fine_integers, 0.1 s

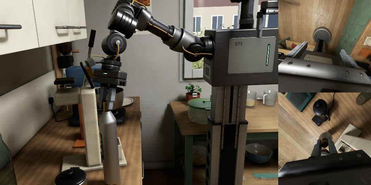R 489 -648 318, 25 -16 -95, -55 -84 0, 22. L 319 -6 527, 0 0 -100, 0 -100 0, 110. Camera 1255 -532 568, -96 0 -26, 1 100 -4
48873,-64801,31825,28976,-8630,4473,2159,31924,-635,52664,-31385,4,29,11000

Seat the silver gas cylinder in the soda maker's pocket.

48664,-64493,36185,28892,-8604,4663,0,31696,-292,52700,-31418,3,-4,11000
